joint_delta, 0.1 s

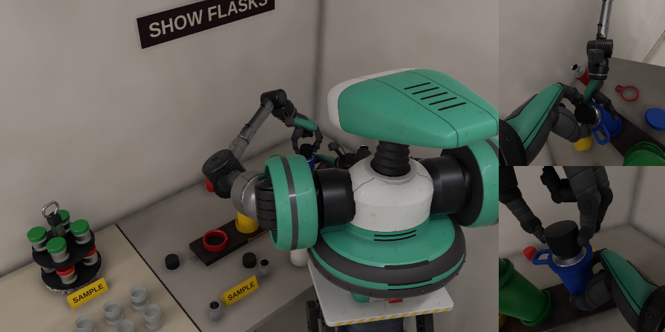R joints 55 32 -81 84 39 -22 85, 545 35 94, 0 72 -69, 100 0 0, 53, tips 15 11 124, 24 78 125, 6 80 125, -10 41 65, -21 40 58. L joints 66 24 -57 70 88 -75 -47, 545 37 212, 0 0 -100, -11 99 0, 40, tips 15 -19 124, 24 -74 125, 6 -74 125, -10 -41 66, -21 -39 59. Torso joints 385. Base. Camera -723 358 1116, 80 -8 -60, -13 -99 -3

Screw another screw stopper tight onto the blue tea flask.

R500500500500500500500484t503536492i498481496m499481495r500500496l500500498 L500500500500500500500483t500495500i500503500m500504500r500500500l501500500 B500500500
